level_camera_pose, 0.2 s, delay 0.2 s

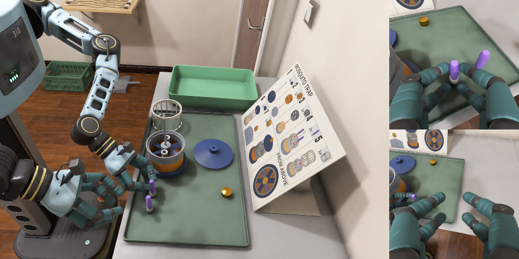R -153 490 287, 76 64 11, 15 0 -99, 25, tips 19 -20 131, 19 21 131, -19 20 131, -19 -21 131. L -113 619 433, 72 61 -33, -41 0 -91, 12, tips 19 15 131, 19 -14 132, -19 -13 131, -19 12 131. Base. Camera 673, 3 68 73, 100 -4 0
R462623322576564511515500401025t500500500i500500500m500500500r500500500 L472655358572561467459500409012t500500500i500500500m500500500r500500500 B500500500

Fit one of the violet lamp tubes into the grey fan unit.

L472653358572561467459500409000t500495498i500507497m500506498r500494498
